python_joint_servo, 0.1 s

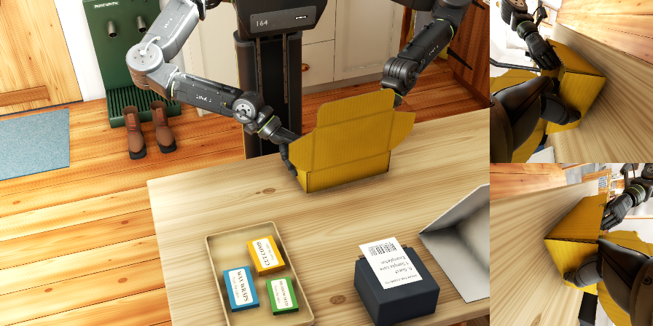R joints 64 44 -86 101 56 -29 -40, 566 -79 23, 66 0 -75, -3 100 -4, 5, tips 12 33 104, 17 50 104, 3 51 104, -11 51 102, -23 51 91. L joints 72 52 -92 106 68 -31 -36, 540 131 32, 50 5 -86, -9 100 1, 26, tips 13 -29 105, 17 -70 105, 3 -66 106, -11 -62 102, -23 -54 92. Torso joints 671. Base. Camera 1597 -351 896, -78 11 -62, 19 98 -7
right.servo_j([1.121, 0.767, -1.499, 1.759, 0.970, -0.511, -0.706])
right.gripper.move(0.005)
right.move_thumb(0.012, 0.033, 0.104)
right.move_index(0.017, 0.050, 0.104)
right.move_middle(0.003, 0.051, 0.104)
right.move_ring(-0.011, 0.051, 0.102)
right.move_little(-0.023, 0.051, 0.091)
left.servo_j([1.249, 0.913, -1.604, 1.843, 1.192, -0.549, -0.629])
left.gripper.move(0.026)
left.move_thumb(0.013, -0.029, 0.105)
left.move_index(0.017, -0.070, 0.105)
left.move_middle(0.003, -0.066, 0.106)
left.move_ring(-0.011, -0.062, 0.102)
left.move_little(-0.023, -0.054, 0.092)
torso.move(0.671)
base.move(0.000, 0.000, 0.000)

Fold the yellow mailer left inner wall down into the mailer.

right.servo_j([1.107, 0.765, -1.502, 1.742, 0.957, -0.484, -0.714])
right.gripper.move(0.000)
right.move_thumb(0.015, 0.053, 0.095)
right.move_index(0.017, 0.044, 0.103)
right.move_middle(0.004, 0.048, 0.104)
right.move_ring(-0.010, 0.049, 0.101)
right.move_little(-0.023, 0.050, 0.091)
left.servo_j([1.249, 0.911, -1.605, 1.838, 1.197, -0.549, -0.633])
left.gripper.move(0.002)
left.move_thumb(0.015, -0.049, 0.095)
left.move_index(0.017, -0.057, 0.104)
left.move_middle(0.003, -0.059, 0.104)
left.move_ring(-0.010, -0.060, 0.103)
left.move_little(-0.023, -0.063, 0.092)
